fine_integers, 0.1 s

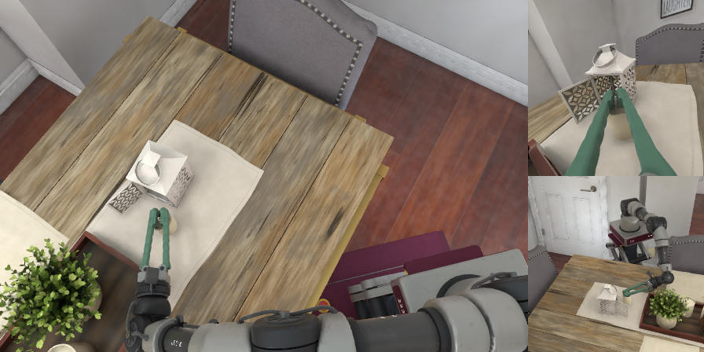R 646 -368 94, -17 -97 -16, -99 17 0, 3. Camera 457 -89 978, -7 -34 -94, -97 23 -1
64599,-36771,9389,11925,-14092,10101,339

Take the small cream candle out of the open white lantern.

64130,-36219,8545,11932,-14094,10063,85
